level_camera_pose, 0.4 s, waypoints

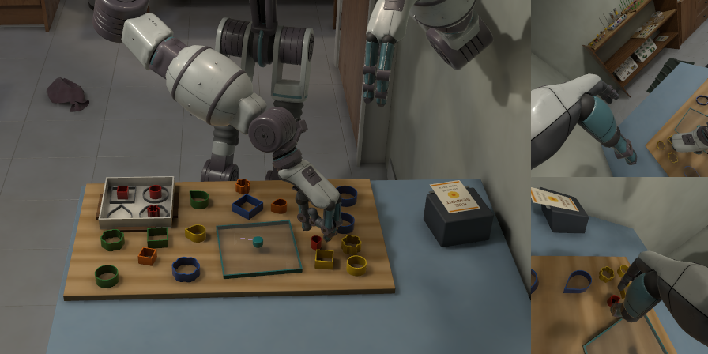R 126 1230 1524, 0 100 0, 75 0 -66, 20, tips 21 30 153, 23 86 155, 8 54 93. L 219 798 1439, 0 100 0, 27 0 96, 119, tips 21 13 152, 30 -130 154, 6 -130 154. Base. Camera 2077, 1 58 81, 100 -1 0
R531808631500600500575500434020t500500500i500500500m500500500 L555700610500600500527500596119t500500500i500500500m500500500 B500500500

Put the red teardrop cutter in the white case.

R531813631500600499575500434020
